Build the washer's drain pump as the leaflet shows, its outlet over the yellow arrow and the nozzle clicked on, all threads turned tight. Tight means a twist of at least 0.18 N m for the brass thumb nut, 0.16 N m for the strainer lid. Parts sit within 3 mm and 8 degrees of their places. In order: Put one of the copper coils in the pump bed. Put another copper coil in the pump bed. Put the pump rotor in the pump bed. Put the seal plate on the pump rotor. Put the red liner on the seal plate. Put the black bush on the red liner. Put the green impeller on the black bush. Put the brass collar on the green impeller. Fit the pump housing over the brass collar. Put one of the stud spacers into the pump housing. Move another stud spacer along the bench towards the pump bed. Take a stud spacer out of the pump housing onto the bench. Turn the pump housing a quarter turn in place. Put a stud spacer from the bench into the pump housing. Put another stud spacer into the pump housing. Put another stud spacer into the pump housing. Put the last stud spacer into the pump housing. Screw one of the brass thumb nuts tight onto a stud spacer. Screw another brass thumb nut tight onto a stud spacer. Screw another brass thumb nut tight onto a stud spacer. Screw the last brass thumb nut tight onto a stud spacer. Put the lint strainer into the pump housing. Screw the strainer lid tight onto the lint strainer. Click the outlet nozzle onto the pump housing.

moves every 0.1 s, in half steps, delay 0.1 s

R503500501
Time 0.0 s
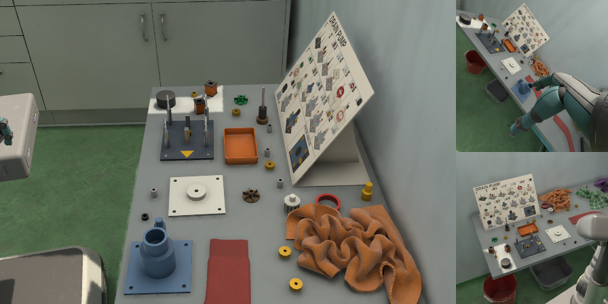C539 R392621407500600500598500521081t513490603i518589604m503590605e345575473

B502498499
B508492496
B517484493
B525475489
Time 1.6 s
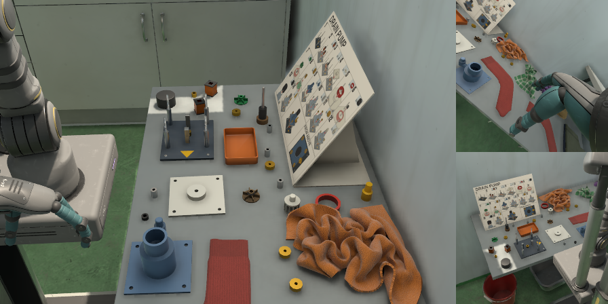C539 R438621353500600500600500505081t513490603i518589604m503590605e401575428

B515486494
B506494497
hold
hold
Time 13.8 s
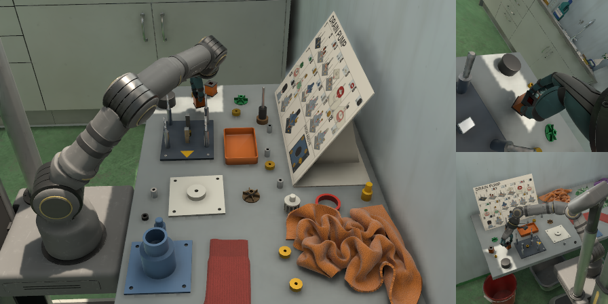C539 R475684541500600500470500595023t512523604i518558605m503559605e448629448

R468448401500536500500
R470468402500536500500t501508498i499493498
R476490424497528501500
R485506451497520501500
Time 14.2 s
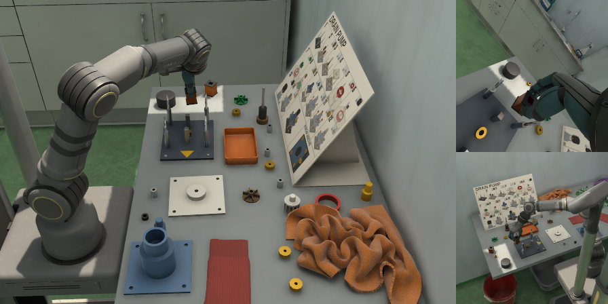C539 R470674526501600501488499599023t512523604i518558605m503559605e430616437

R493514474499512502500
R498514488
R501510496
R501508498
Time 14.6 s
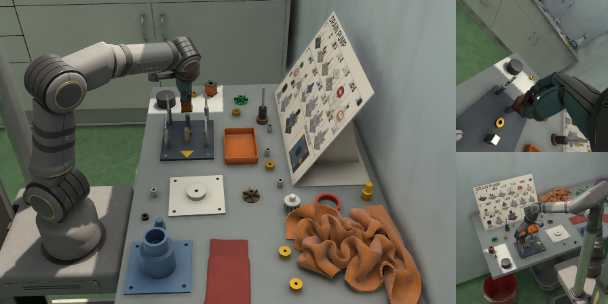C539 R468675520500600500498500600023t512523604i517558605m503559605e419613438

hold
hold
hold
R503504499
R503508499501500503500
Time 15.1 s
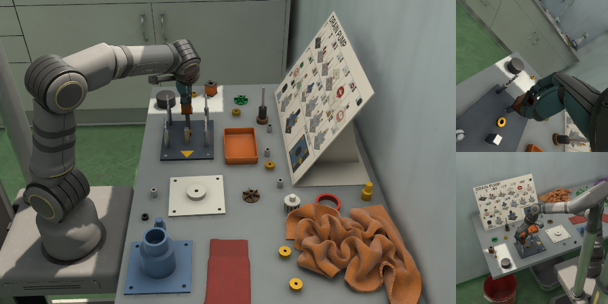C539 R468676520500600500498500600023t512523604i517558605m503559605e419613437

R503512499
R503512499
R503512499502500501500
R503510499
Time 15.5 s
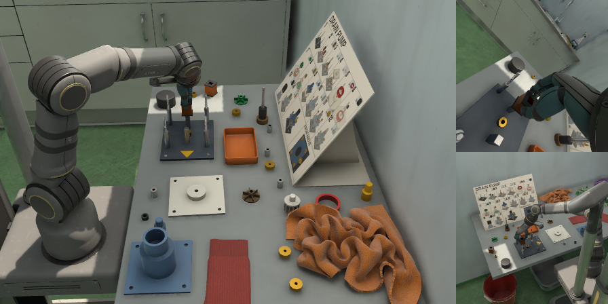C539 R468678520499600501498499600023t512523604i517558605m503559605e421613437

R501512498
R501512498
R501518498
R501524498
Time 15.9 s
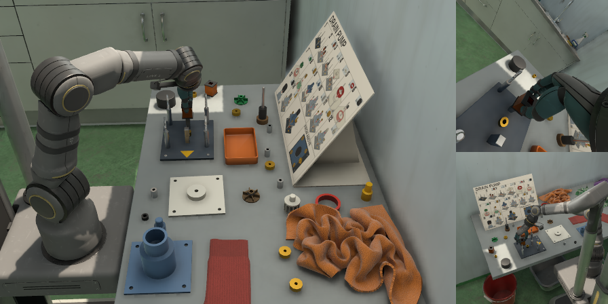C539 R468681520499600501498499600023t512523604i517558605m503559605e422614436

R500534500
R500540500
R501538498
R501532498
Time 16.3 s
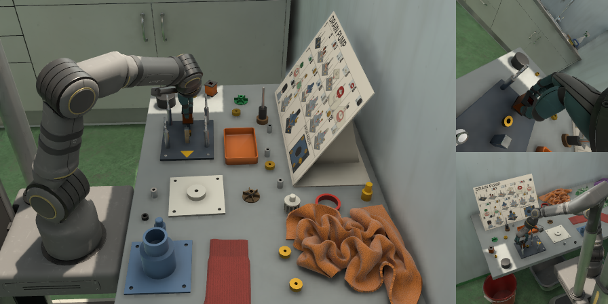C539 R468686520499600501498499600023t512523604i517558605m503559605e425614436

R501522498
R501516498
hold
hold
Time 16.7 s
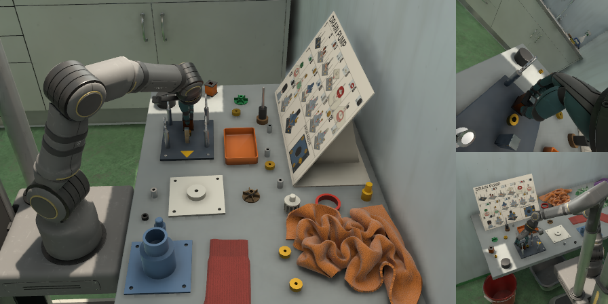C539 R468691520499600501498499600023t512523604i517558605m503559605e428615435

hold
R501502498t501504500i500496500m500499500
Rt500501500i500500501m500500501
Rt500499500i500501500m500501500
Rt500499500i500502500m500502500
Rt500498499i500502499m500503499
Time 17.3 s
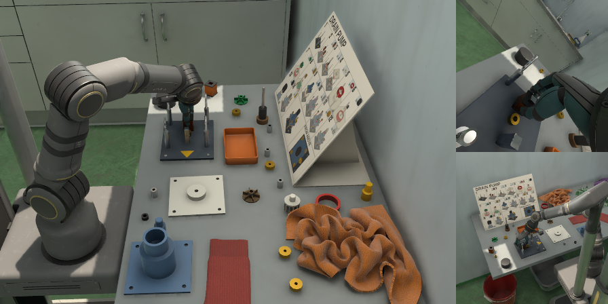C539 R468691520499600501498499600025t512522604i517559606m503560605e428615435

Rt500498500i500502500
Rt500498500m500501500
Rt500497500i500502500
Rt500497501m500501501
hold
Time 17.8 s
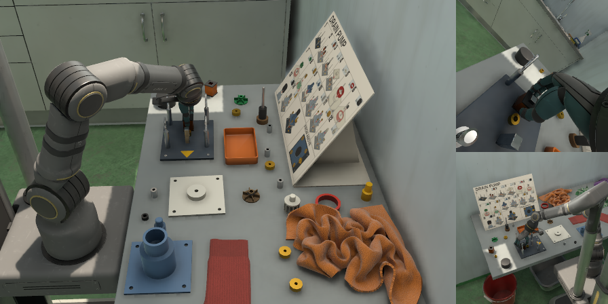C539 R468691520499600501498499600031t512518604i517562605m503562605e428615435

R500488500t501498500
R500468500t501499500
R503440508
R509416521500502500500
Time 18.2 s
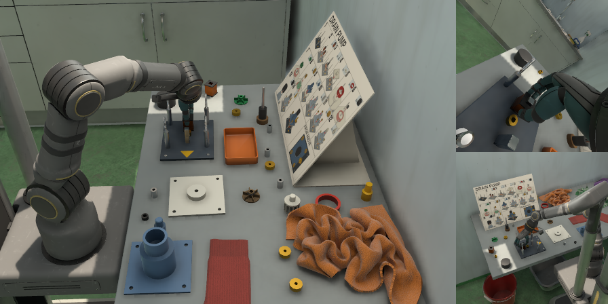C539 R468689520499600501498499600034t513516604i517563605m503563605e427615435

R516414547500512500500t500496500i500504500m500503500
R524434574500526500500
R532464599500538500500m500503500
R540492617500544500500
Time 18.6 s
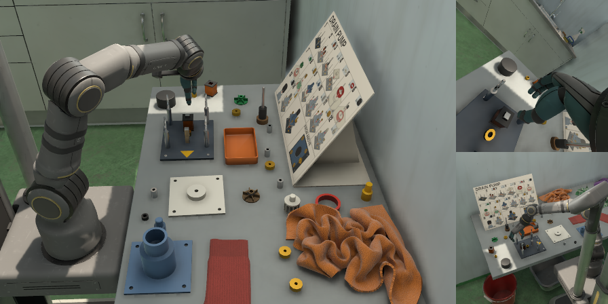C539 R471676528499600501507499600040t513513604i517566605m503566605e427615438

R542508628500546500500
R541518635499544497500
R541522630499540497500
R538526621499538497500
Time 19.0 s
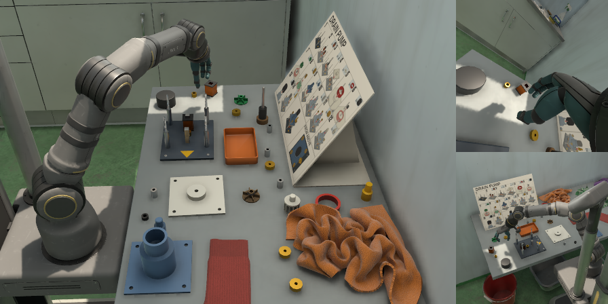C539 R478677550499600500532501595042t513512604i517566605m503567605e436622452

R530528598501532498500
R518528568501526496500
R511524537501516496500
R507518514
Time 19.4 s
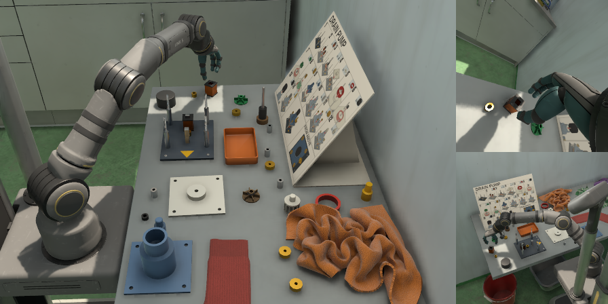C539 R482681566499600499548501587042t513512604i517566605m503567605e439633469

R505514504
R503510499
R501506498
hold
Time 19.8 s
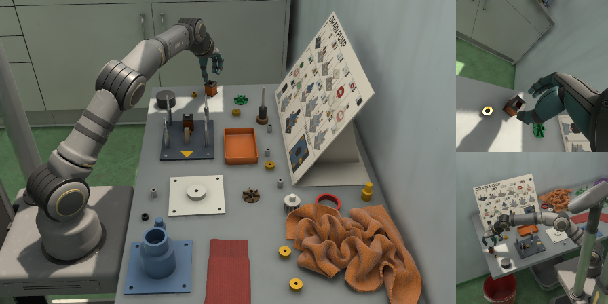C539 R483684567500600500550500587042t513512604i517566605m503567605e439634471

hold
hold
R498514499
R498528499
R498538499
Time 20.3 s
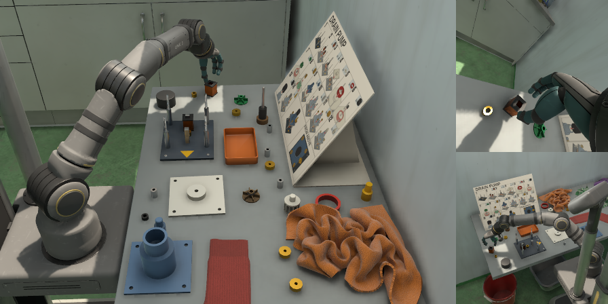C539 R483685567500600500550500587042t513512604i517566605m503567605e439634471

R499538497t500504500i500498500m500497500
R499534497t500509500i500492500m500491500
R501528498t500506500i500493500m500493500
R501518498t500505500i500497500m500499500
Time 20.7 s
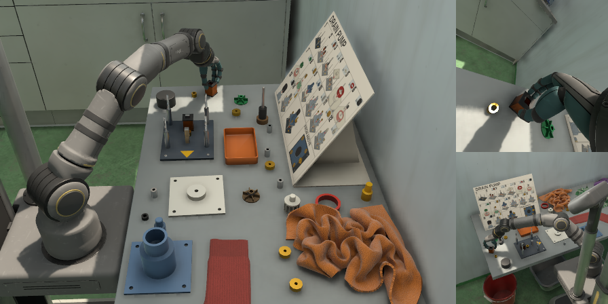C539 R483692567500600500550500587031t513517604i517562605m503561606e440635472

Rt500501500i500499500m500498500
Rt500504500i500496500m500495500
Rt500504500
Rt500504500i500496500
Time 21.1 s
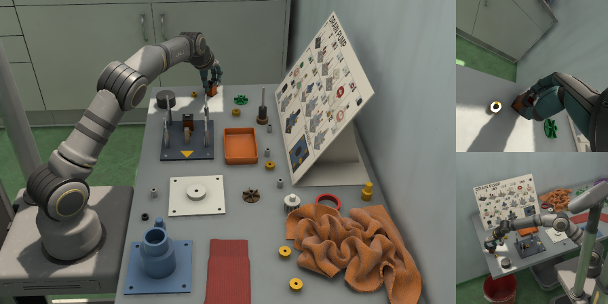C539 R483693567500600500550500587025t513520605i517558605m503558606e440635472

Rt500504499i500499500m500499499
Rt501508498i500497499m500498499
Rt501511497i500495498m500497498
hold
Rt500511497i500493498m500495498
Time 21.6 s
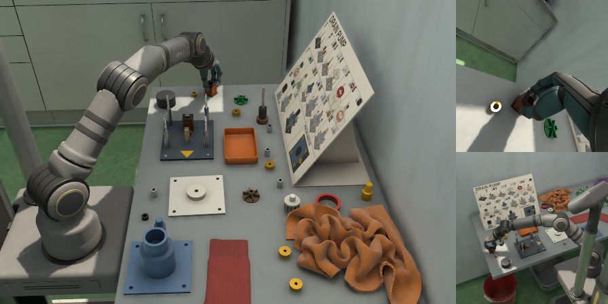C539 R483693567500600500550500587023t513522604i517558605m503557605e440635472

R499490497
R500474496
R494460487500506500500
R486452475500514500500
R473454455500524500500
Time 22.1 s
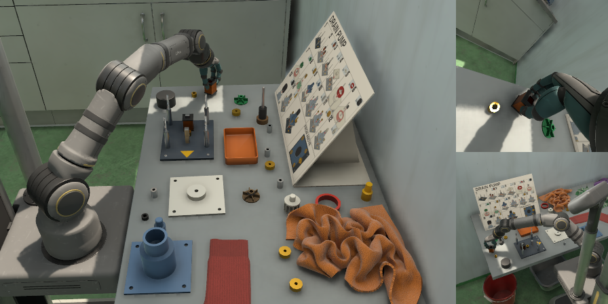C539 R482690566500600500551500586022t513522604i518557605m503557605e439634471

R458458432500534500500
R450464414500540500500
R448470404500544500500
R450476403499544502500
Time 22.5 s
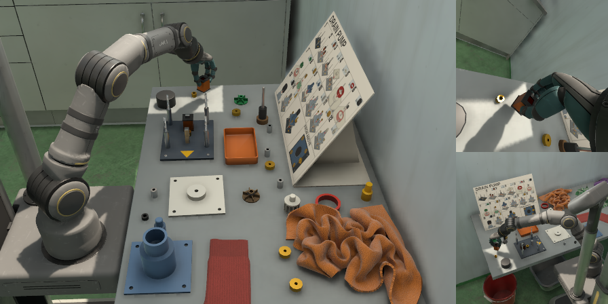C539 R477683557501600500565500576022t513522604i518557605m503557605e430624464

R459478402499544502500
R468480401499544502500
R475480400500544500500
R485480397498546499500
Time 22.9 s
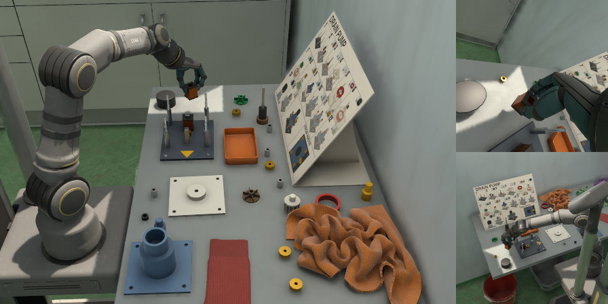C539 R469680541500600501582500558022t513522604i518557605m503557605e418615453

R494480396498546499500
R504480392497544501500
R511480386499542502500
R514484389499540502500
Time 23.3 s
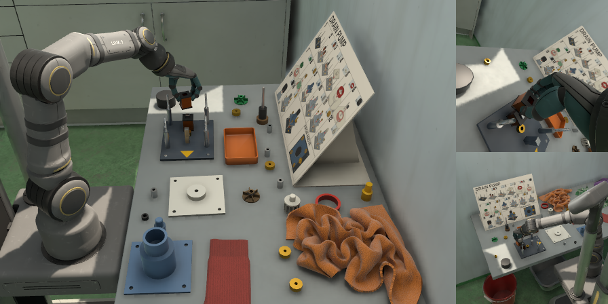C539 R467677524500600500594499534022t513522604i518557605m503557605e410612443

R512490404500538500500
R510498426498532499500
R508506454498524499500
R504510474497516501500
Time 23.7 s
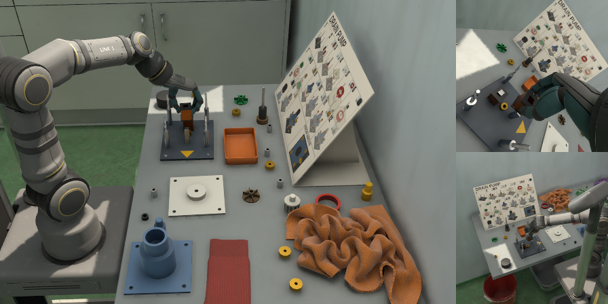C539 R469675507500600501599500513022t513522604i518557605m503557605e403612435

R503512488
R502512494
R501510498
hold
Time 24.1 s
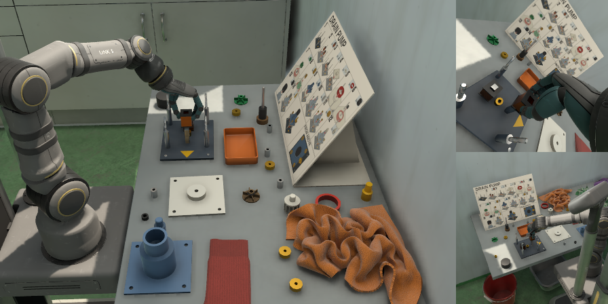C539 R469677504500600500600500506022t513522604i518557605m503557605e403612435

hold
R503500499
hold
hold
hold
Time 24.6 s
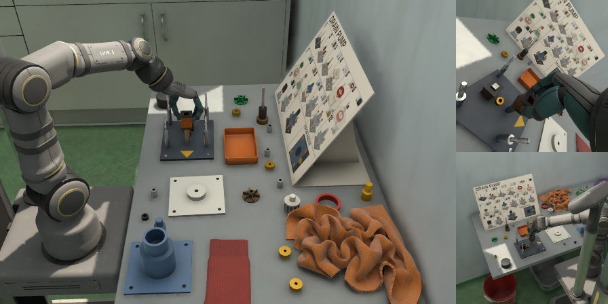C539 R469678504500600500600500506022t513522604i518557605m503557605e403612435

R499504497502500501500
R496508499
R498512499
R499512497502498501500
R501512498
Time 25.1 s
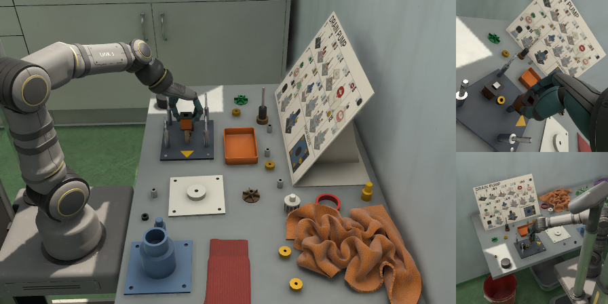C539 R469679504500600500600500506022t513522604i518557605m503557605e403612435

R501512498
R501518498
R501526498
R503534499
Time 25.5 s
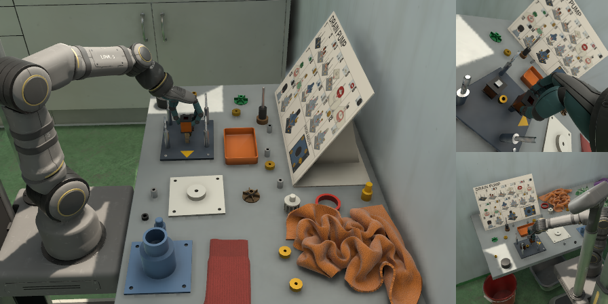C539 R469682504499600501600501507022t513522604i518557605m503557605e403612435

R503540499
R501538498
R501532498
R501524498
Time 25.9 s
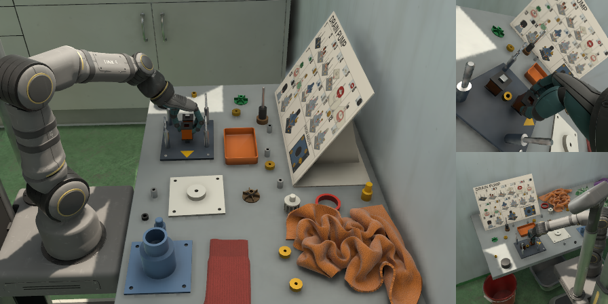C539 R469688504499600501600501507022t513522604i518557605m503557605e405612437

R501516498
R501508498
hold
hold
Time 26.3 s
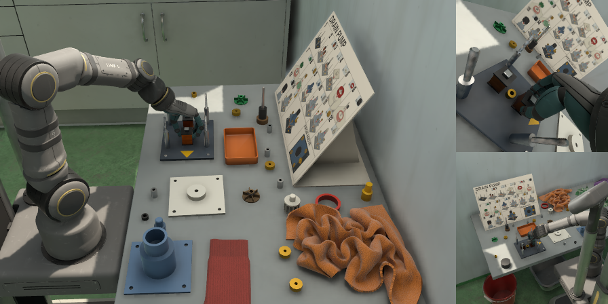C539 R469691504499600501600501507022t513522604i518557605m503557605e406612438

hold
hold
R503500499
R503502499
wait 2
Rt500508498i500495499m501497499
Rt500503500i500498500m500499500
Rt500499500i500501500m500501500
Rt500499500i500501500m500501500
Rt500498500i500502500m500502500
Rt500498500i500503500m500503500
Rt500497500i500503500m500504500
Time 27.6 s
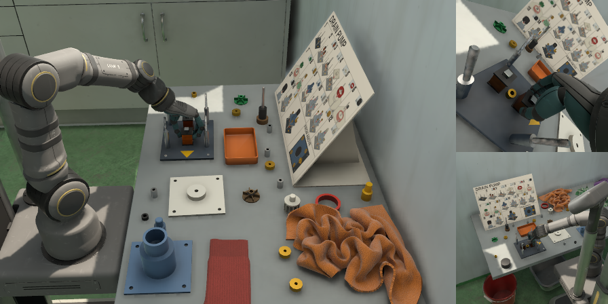C539 R469692504499600501600501507026t513520604i518559605m503559605e406612438

Rt500497500
Rt500497500
Ri500501500m500501500
hold
hold
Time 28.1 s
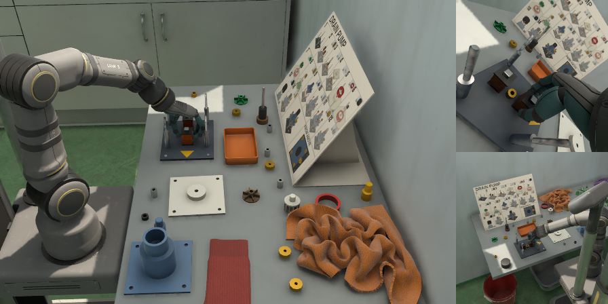C539 R469692504499600501600501507034t512516604i518562605m503563605e406612438

R503496499
R503478499
R504454500
R513424505
R526406510503504499500t500499500i500502500m500501500
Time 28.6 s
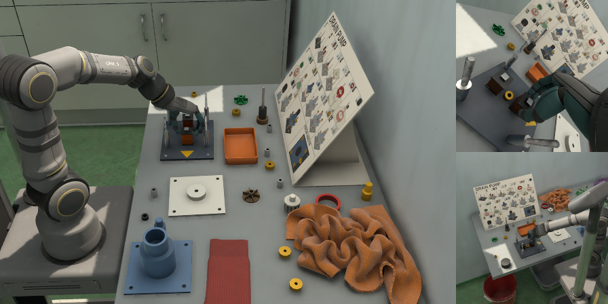C539 R469687504499600501600500507034t512516604i518563605m503563605e405612437

R545412518509514499500
R558430523517526500500
R572454529524534499500
R583468535529538498500
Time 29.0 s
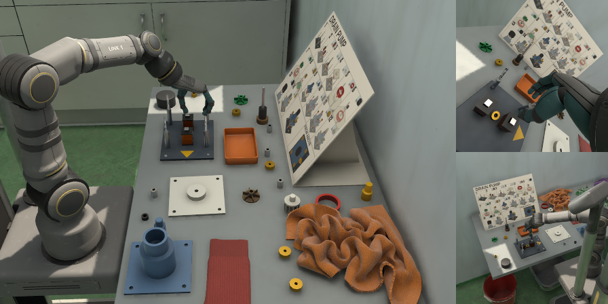C539 R476674508500600507600500498036t512515604i518564605m503564605e406612438

R592478539529540497500
R597484543528540494500
R599486544527540491500
R599486544528540490500
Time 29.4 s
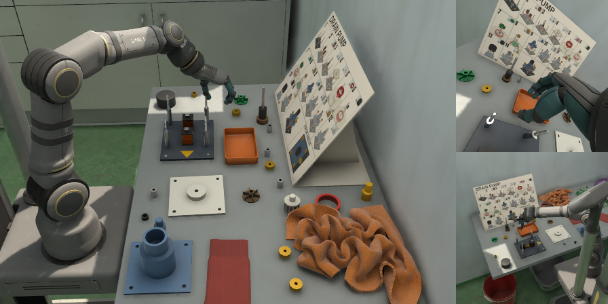C539 R492670515505597522597501475036t512515604i518564605m503564605e415613445

R597486543529540488500
R595486542527538487500
R591486541525536486500
R584488538520534487500
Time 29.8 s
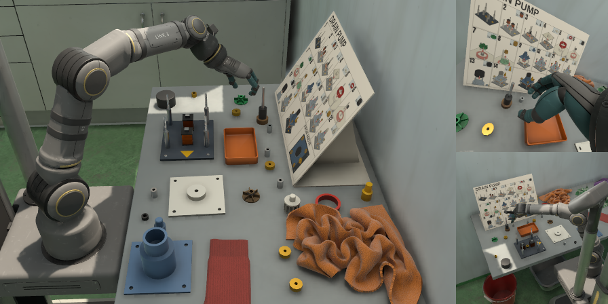C539 R509667523518592534588500453036t512515604i518564605m503564605e425618455

R567490531518528488500
R549492522513520490500
R527498513509512493500
R513504505503506497500
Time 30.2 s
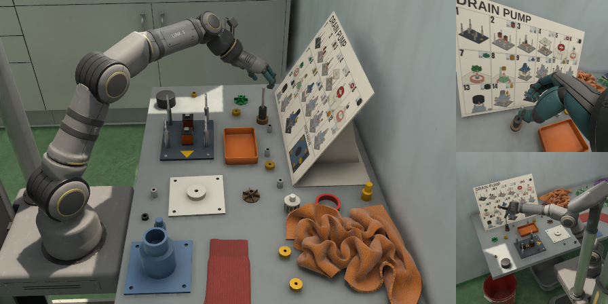C539 R520666528529587539580500440036t512515604i518564605m503564605e433625463

R504508500
R501508496
hold
R501502498
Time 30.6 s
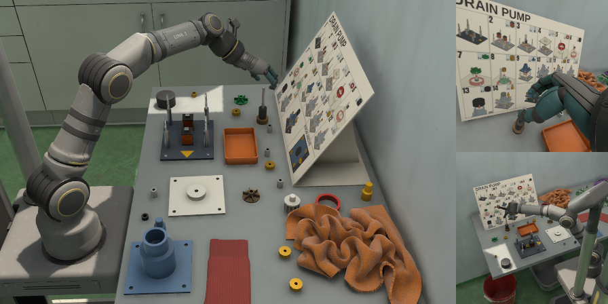C539 R521667529531587539579500438036t512515604i518564605m503564605e434626465

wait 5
R499498497
hold
hold
hold
R496512499
R493528497
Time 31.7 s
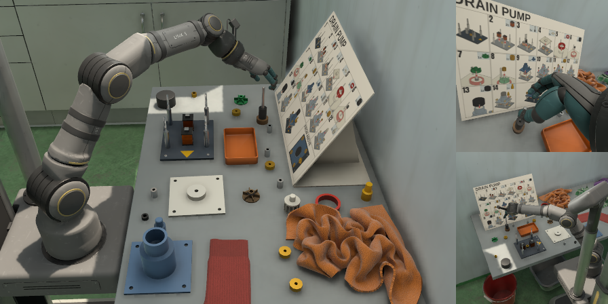C539 R521667529531587539579500438036t512515604i518564605m503564605e434626465

R493550497
R496564499
R498574499
R501576498
